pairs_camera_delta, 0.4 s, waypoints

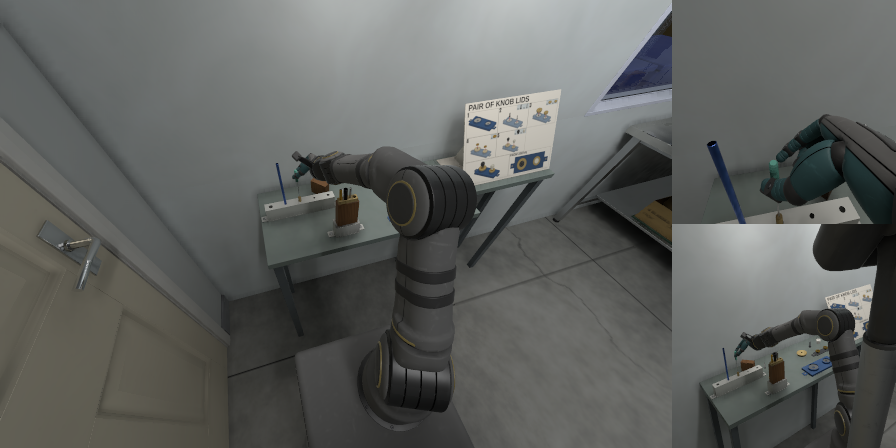R -118 -158 775, -71 32 63, 23 -75 63, 14, tips 13 21 105, 13 58 106, 5 36 62. Camera 1450, 0 -64 -77

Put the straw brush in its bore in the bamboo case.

position x=-1 y=+1 z=+1 grip=-9 thumb thumb_x=+0 thumb_y=+6 thumb_z=+0 index index_x=+0 index_y=-7 index_z=+0 middle middle_x=+0 middle_y=+0 middle_z=+0
